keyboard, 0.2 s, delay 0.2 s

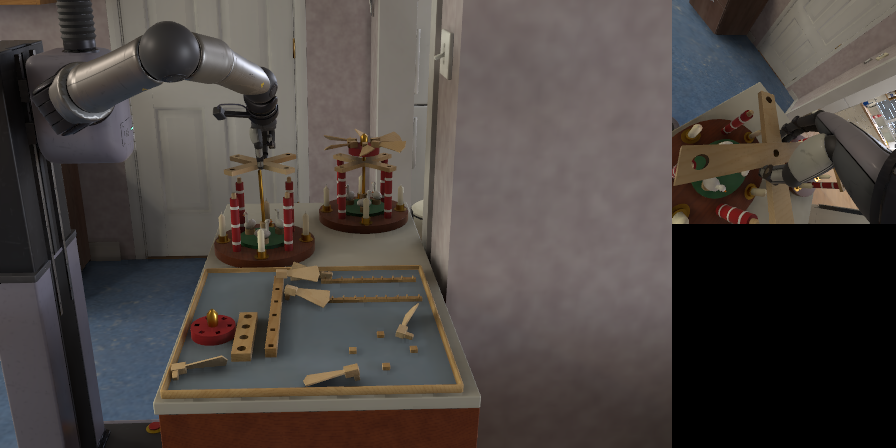R -164 393 1436, 2 100 -2, -4 2 100, 42, tips 13 11 104, 19 65 105, 6 65 105, -8 36 47. Base. Camera 598, 0 35 94, 100 1 0

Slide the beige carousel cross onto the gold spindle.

> a1 f3 e1 x15
